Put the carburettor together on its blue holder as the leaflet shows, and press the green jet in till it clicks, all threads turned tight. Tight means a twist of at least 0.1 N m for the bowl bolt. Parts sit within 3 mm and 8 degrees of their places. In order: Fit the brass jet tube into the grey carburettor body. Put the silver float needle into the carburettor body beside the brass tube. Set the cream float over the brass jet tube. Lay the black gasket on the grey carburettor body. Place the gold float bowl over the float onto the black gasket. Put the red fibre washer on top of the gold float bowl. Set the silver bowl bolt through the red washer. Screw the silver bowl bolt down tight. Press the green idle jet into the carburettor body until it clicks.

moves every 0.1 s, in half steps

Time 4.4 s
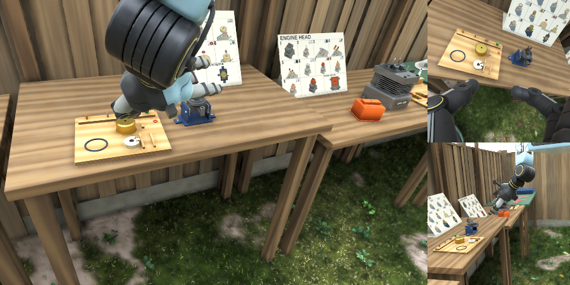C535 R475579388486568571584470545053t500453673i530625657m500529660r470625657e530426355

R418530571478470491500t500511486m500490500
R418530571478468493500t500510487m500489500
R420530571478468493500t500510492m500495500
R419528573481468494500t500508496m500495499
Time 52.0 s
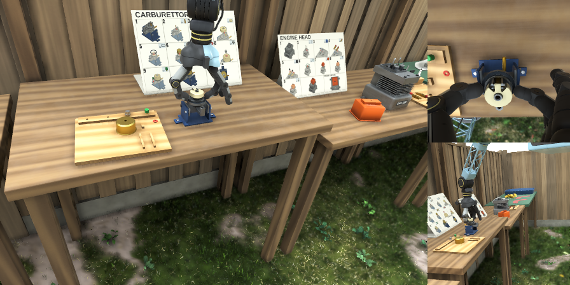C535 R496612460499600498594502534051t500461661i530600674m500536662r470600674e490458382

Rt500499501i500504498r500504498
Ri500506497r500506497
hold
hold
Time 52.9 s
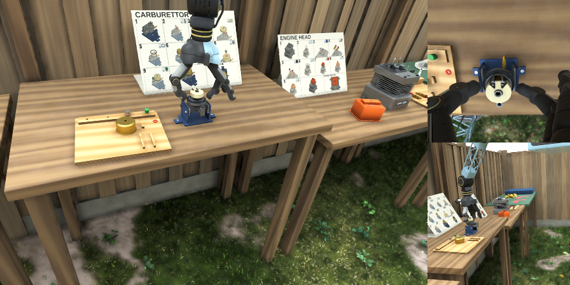C535 R496609460499600498594502534066t500455670i530613667m500544672r470613666e490456382

R492434495502500499500t500499503i500512491r500512491
R475438486504502500500i500509493r500508493
R455456472510502503500r500505496e493422488
R431482460514504503500i500502498e486432490
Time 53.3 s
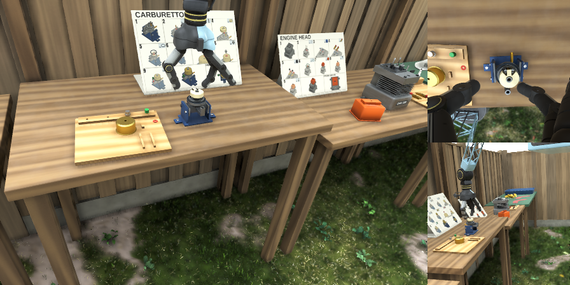C535 R489598457498600503594501534067t500454672i530624658m500544674r470624657e488441380

R418502452517506504500e474442493
R406520448517506506500i500501499
R405526446519506506500i500503497
R407530445519506506500
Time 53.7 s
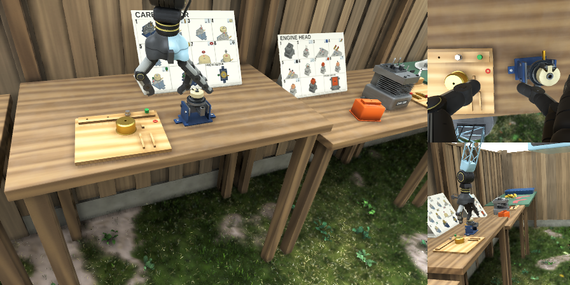C535 R471602446495599517596500529066t500454671i530622659m500544674r470624657e480431380

R407530445519506506500
R408532449519506506500i500504496
R414532453519506506500
R426536457517504504500
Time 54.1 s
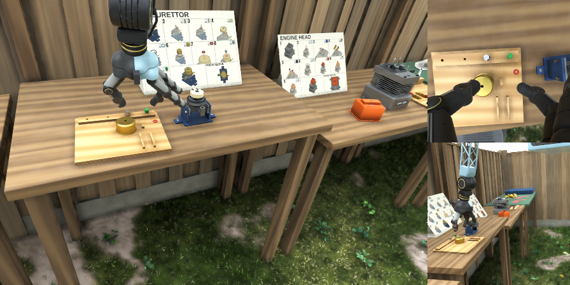C535 R452608436492595530597500525066t500454671i530622659m500544674r470624657e467430381

R442540464514504503500
R464540477
R481532490
R493516498
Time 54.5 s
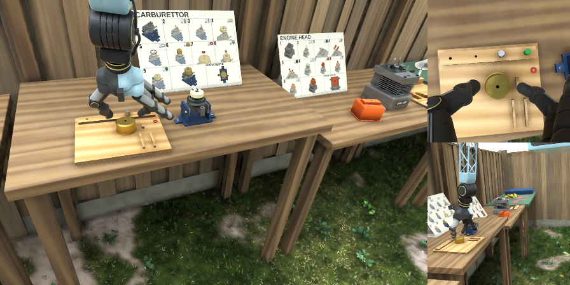C535 R446615433492594534597500524066t500454671i530622659m500544674r470624657e459436383

R497506499501500502500
hold
hold
R500506500
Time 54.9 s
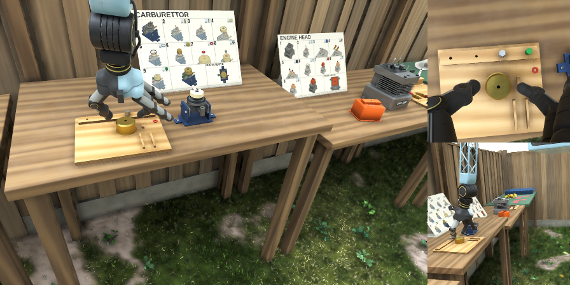C535 R446616432491593535597500524066t500454671i530622659m500544674r470624657e460437384

R501514497
R501520497
R500520500
R500522500
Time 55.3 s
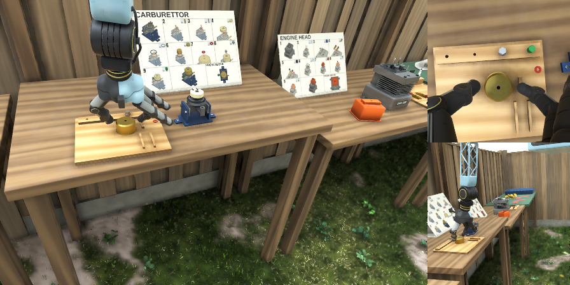C535 R446619432491593535597500524066t500454671i530622659m500544674r470624657e460440384

R500520500
R500516500e486514503
R500510500e484508502
Re492504501
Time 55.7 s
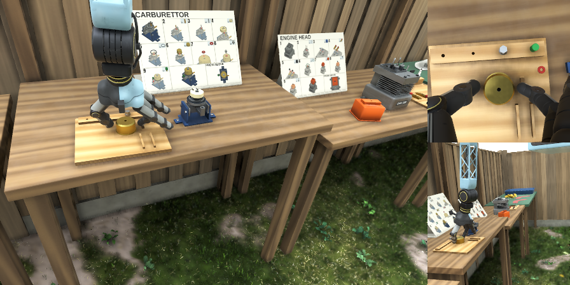C535 R445622432491593535597500524066t500454671i530622659m500544674r470624657e459443385

hold
hold
Rt500502497i500503498m500498497
Rt500505492m500495492
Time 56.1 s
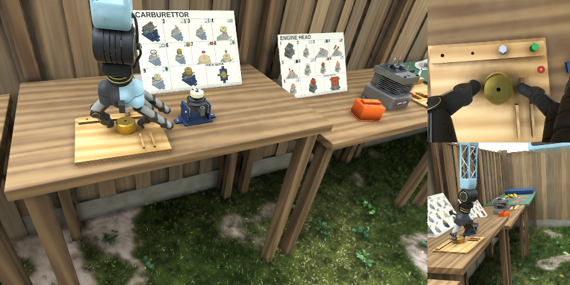C535 R446622432491593535597500524063t500456670i530623658m500542672r470624657e459444385

Rm500495492
Rt500504494m500495493
Rt500502496m500495493
Rt500500502m500498500
